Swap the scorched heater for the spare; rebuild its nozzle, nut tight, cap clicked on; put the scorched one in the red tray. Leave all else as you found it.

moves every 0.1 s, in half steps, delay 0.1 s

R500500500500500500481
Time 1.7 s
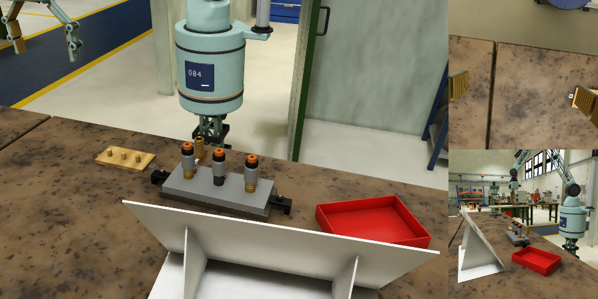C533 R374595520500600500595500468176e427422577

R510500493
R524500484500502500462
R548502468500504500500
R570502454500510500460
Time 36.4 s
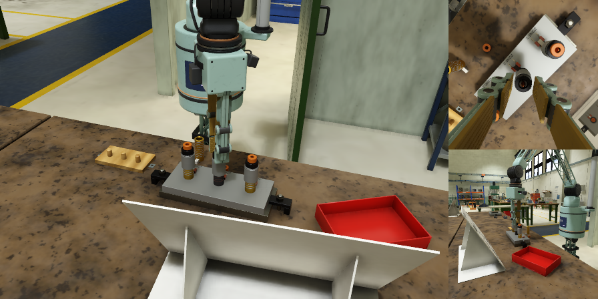C533 R498619438500600500513500401038e493450520

R500500500500584500500
R500500500500582500500
R500500500500582500500
R500500500500582500500
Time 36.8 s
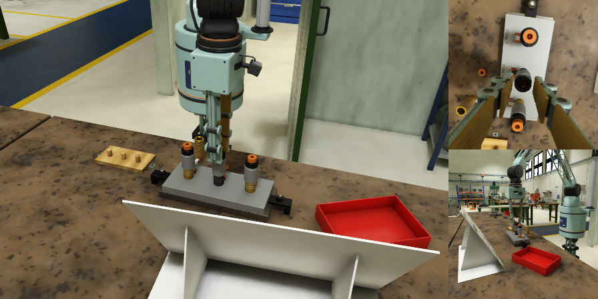C533 R498619438500600500454500411038e493450520

R500500500500580500500
R500500500500566500500
R500500500500548500479
R500500500500526500500
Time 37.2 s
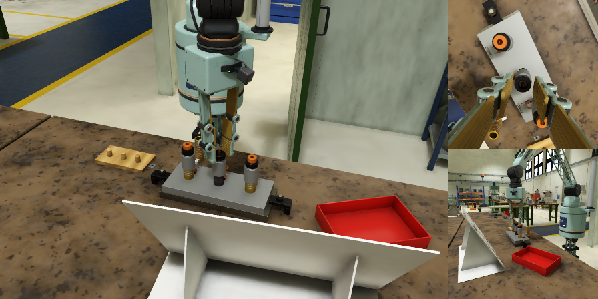C533 R498619438500600500417500443038e493450520

hold
hold
hold
hold
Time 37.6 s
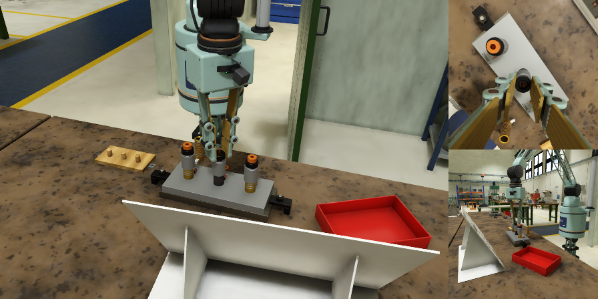C533 R499619438500600500412500453027e493450520

hold
R500500500500466500500
R500500500500430500500
R500500500500416500500
R500500500500416500500
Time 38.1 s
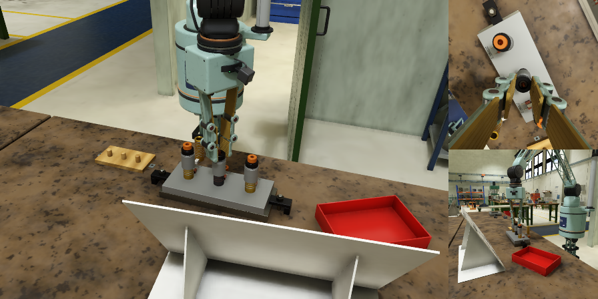C533 R499619438500600500431500428027e493450520

R500500500500416500500
R500500500500416500500
R499500501500418500500
R500500500500416500500
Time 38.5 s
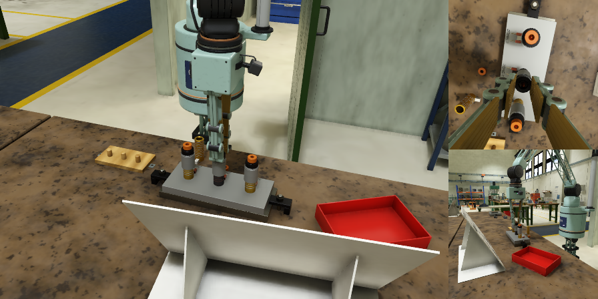C533 R499619438500600500486500401027e493450520

R500500500500416500500
R500500500500416500500
R499500499500416500500
R499500499500416500500
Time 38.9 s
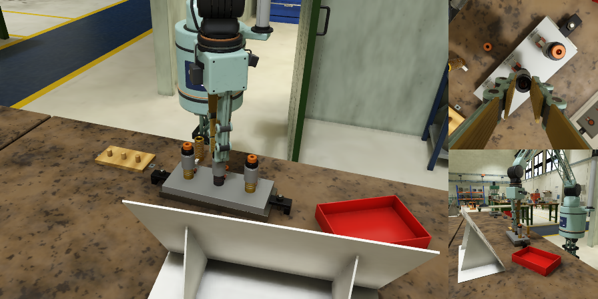C533 R499619438500600500546500411027e493450520

R500500500500416500500
R500500500500416500500
R500500500500416500500
R499500499500416500500
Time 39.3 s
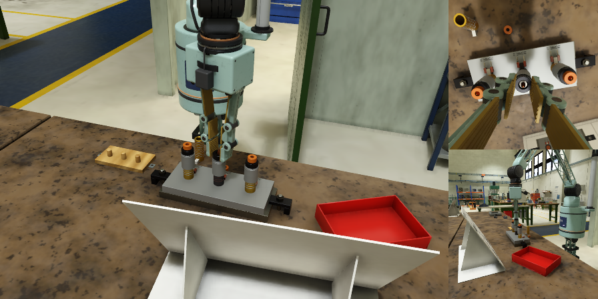C533 R499619438500600500589500454027e493450520

R499500499500416500500
R500500500500416500500
R500500500500416500500
R500500500500416500500
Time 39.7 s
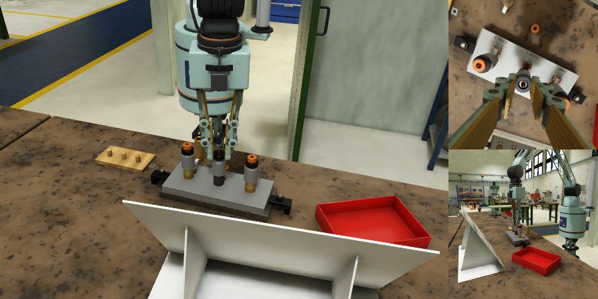C533 R499619438500600500599500514027e493450520

R500500500500416500500
R500500500500418500500
R500500500500416500500
R500500500500416500500
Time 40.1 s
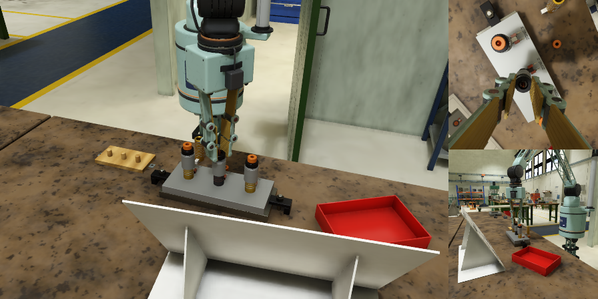C533 R499619438500600500573500569027e493450520

R500500500500416500500
R500500500500416500500
R500500500500416500500
R500500500500416500500
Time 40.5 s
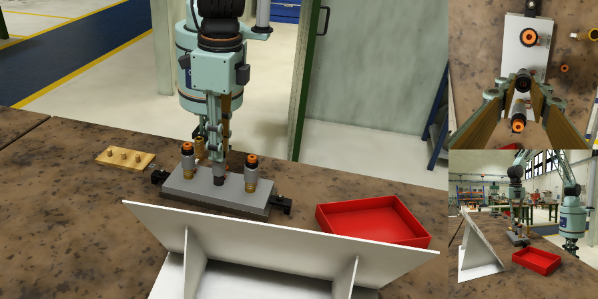C533 R499619438500600500526500596027e493450521

R500500500500416500500
R500500500500416500500
R500500500500416500500
R500500500500418500500
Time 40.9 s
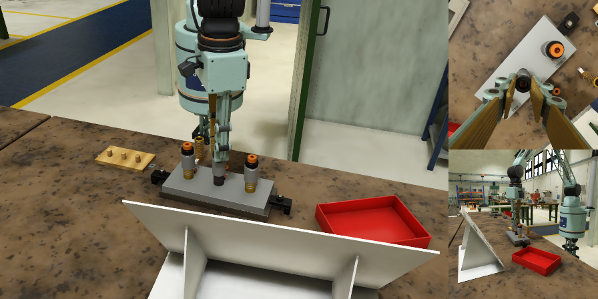C533 R499619438500600500458500591027e493450521

R500500500500416500500
R500500500500422500500
R500500500500438500500
R500500500500456500511
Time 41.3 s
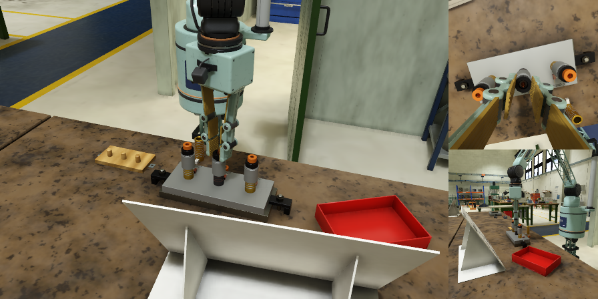C533 R499619438500600500415500553027e493450521

R500500500500478500500
hold
hold
hold
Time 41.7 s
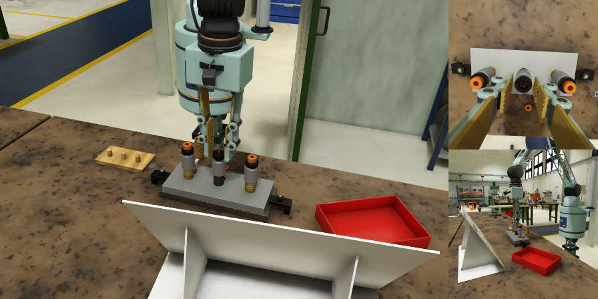C533 R499619438500600500408500540038e493450521

hold
R500500500500534500500
R500500500500568500500
R500500500500582500500
R500500500500584500500
